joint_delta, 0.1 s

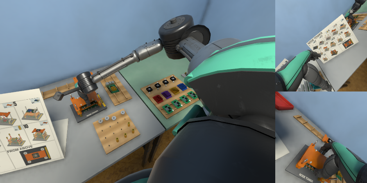R joints 85 45 -113 99 34 -55 92, 539 -182 77, 5 0 -100, 98 -17 5, 58, tips 15 9 124, 24 82 126, 6 82 125, -10 43 56, -22 42 50. L joints 54 109 -49 122 110 -51 -14, 383 372 313, 0 0 -100, -88 48 0, 96, tips 15 12 123, 21 -106 124, 4 -106 125, -13 -107 122, -28 -104 102. Torso joints 337. Base. Head -46 46. Camera 74 -58 592, 45 -50 -74, -72 -70 3

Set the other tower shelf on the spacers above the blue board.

R500500500500500500500510t500495500i500506500m500506500r500499504l500499503 B500500500
